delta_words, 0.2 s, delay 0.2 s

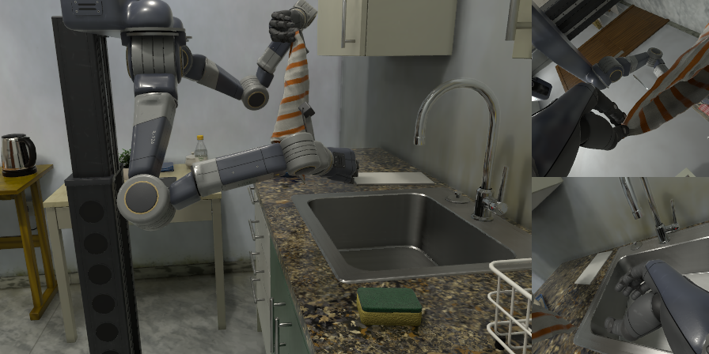R 152 262 1026, -11 42 90, 99 0 12, 43, tips 15 18 125, 21 76 126, 4 76 126, -12 76 121, -28 79 109. L 72 -42 1202, 30 16 -94, 94 -21 26, 0, tips 15 -43 123, 22 -51 126, 8 -50 126, -13 -46 122, -27 -49 109. Base. Camera 1334, 0 27 96, 100 1 0

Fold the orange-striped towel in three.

R right 0 open 1t500500500i500500500r500500500l500500500 L right 0t505470483i497521490m497512493r500499500l500500500 B500500500
